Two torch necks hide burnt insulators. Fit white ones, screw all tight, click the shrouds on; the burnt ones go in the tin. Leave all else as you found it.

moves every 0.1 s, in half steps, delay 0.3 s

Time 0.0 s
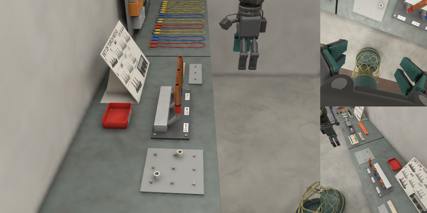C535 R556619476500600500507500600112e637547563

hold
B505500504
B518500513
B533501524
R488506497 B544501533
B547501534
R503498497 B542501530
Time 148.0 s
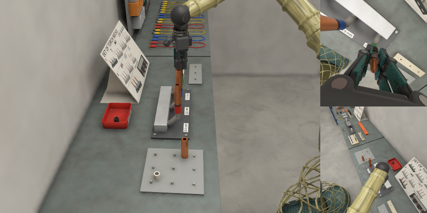C535 R511676579500600500458500591016e615597637

R502502499502394501500e496530514
R502502499502392501500
R502500499502392501500
R503500497502392501500e497524510
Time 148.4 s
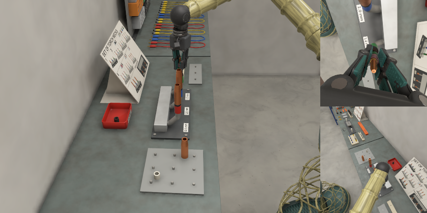C535 R511676579500600500406500534016e614603640

R503500497502394501500
R502500499500392500500
R502500499500392500500e498520508
R503500497502392501500
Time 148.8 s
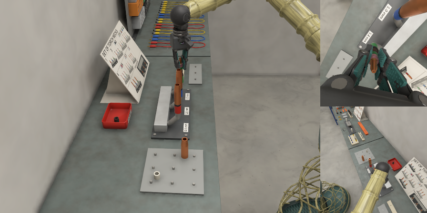C535 R511676579500600500410500456016e613608642

R503500497502394501500e498520508
R503500497502394501500
R502500499500402500500
R502500499500440500500
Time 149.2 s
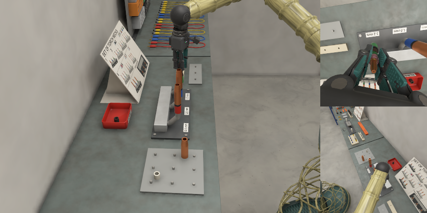C535 R511676579500600500468500405016e613612644

hold
hold
R503500497500504500512
R503500497500522500500e498502499
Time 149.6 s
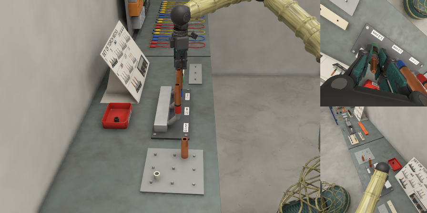C535 R511676579500600500523500403016e613613644

R502500499501546498500
R500500500500574500500
R501498498500594500500e501488496
R501498498500604500500
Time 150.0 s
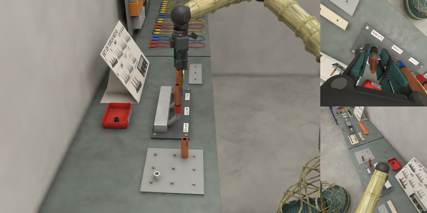C535 R512676579500600500512500401028e613613644

R501500498500606500500
R501500498500608500500e503484495
R501498498500606500500
R500498500500606500500
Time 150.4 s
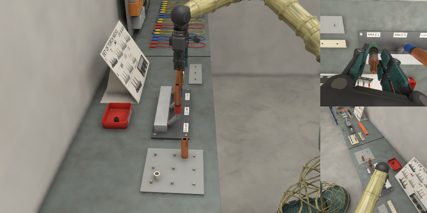C535 R512676579500600500445500416028e613609643

R501498498500606500500e504482493
R501498498500606500500
R500500500500608500500
R501498498499608502500e504476491
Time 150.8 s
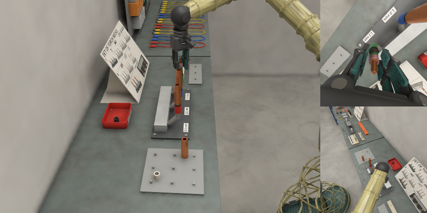C535 R512676579500600500402500481028e614605641

R501498498498606501500
R500500500498604499500e501476488
R500500500500606500500
R501500498500608500500e503470482
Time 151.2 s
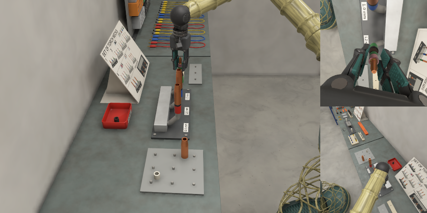C535 R512676579500600500418500557028e615600639

R501496496500608500500
R501498498498606499500e501466480
R498498499500606500500e501466480
R500500500500606500500
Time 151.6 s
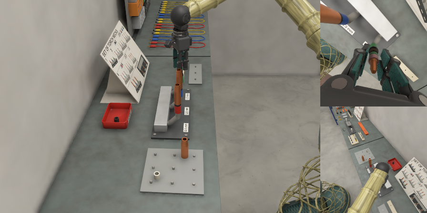C535 R512677579500600500483500599028e615593635

R501498498500610500500e501458471
R503496497498610499500
R502498499500612500500e501454463
R500498500500612500500
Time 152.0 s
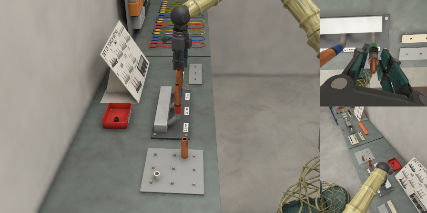C535 R511677580500600500559500581028e615585630

R501500498500610500500e498450452
R501498498500612500500
R501498498500612500500e496446443
R500496500500600500500
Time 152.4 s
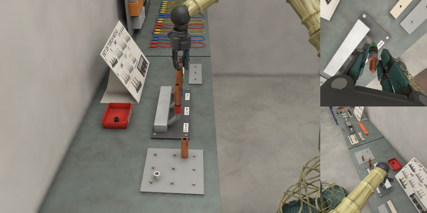C535 R511676580500600500599500511028e616575620

R500498500500560500500
R500500500500522500500
hold
hold
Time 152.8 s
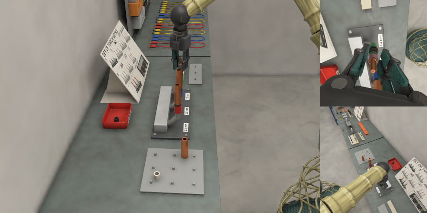C535 R511676580500600500580500439028e615565609

R501498498
R501498496500498500471
R501498498500486500500e504512516
R500500500500464500500
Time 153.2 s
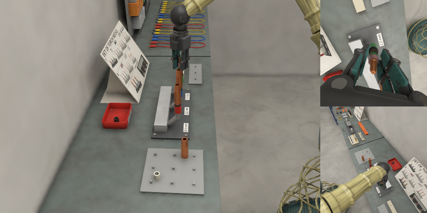C535 R511676580500600500577500436028e615564609

R502500499500434500500e506534541
R502500499500408500500e504546555
R502500499500394500500e503554559
R502500499500386500500e504556557
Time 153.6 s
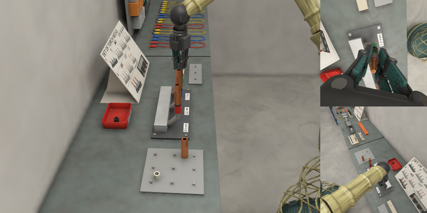C535 R511676579500600500588500452016e615569614

R501500498500386500500
R501500498500388500500e500554546
R501500498500388500500
R502500499500386500500e500550537
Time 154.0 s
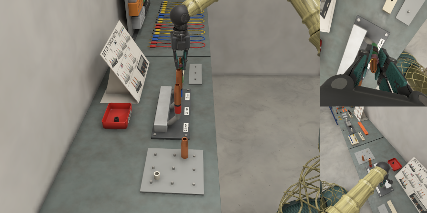C535 R511676579500600500596500528016e616579625

R502500499500388500500
R502500499500392500500e497544528
R502500499500394500500
R502500499500392500500e496538522
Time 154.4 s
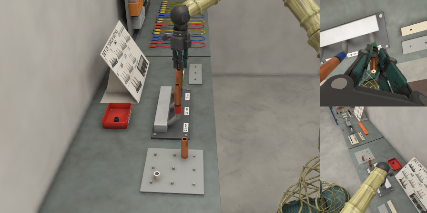C535 R511676579500600500543500590016e615590633

R502500499502392501500
R502500499500394500500e497534518
R502500499502392501500
R502500499502392501500e496530514
